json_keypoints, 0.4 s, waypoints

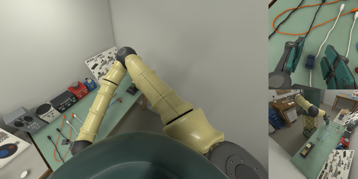R 337 311 821, 36 49 -79, 81 -59 0, 47. Base. Camera 126 -18 1488, 64 -15 -75, -23 -97 0
{"arm": {"points": [293.8, 252.3, 915.9, 309.7, 331.4, 820.9, 364.0, 291.5, 820.7]}, "base": [0.0, 0.0, 0.000]}

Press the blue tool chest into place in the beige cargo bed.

{"arm": {"points": [294.7, 250.2, 896.4, 316.1, 325.3, 801.3, 359.9, 293.2, 801.3]}}
